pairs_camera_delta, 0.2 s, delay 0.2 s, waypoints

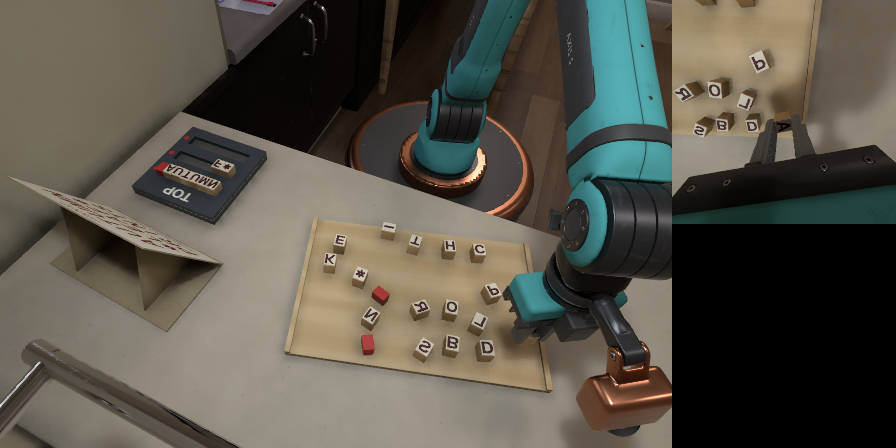R 254 141 558, -1 61 79, 99 -9 9, 21. Camera 1363, 2 -61 -79

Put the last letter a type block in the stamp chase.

position x=-29 y=-26 z=+0 rotation rx=-0.1 ry=+4.5 rz=+5.8 grip=-21
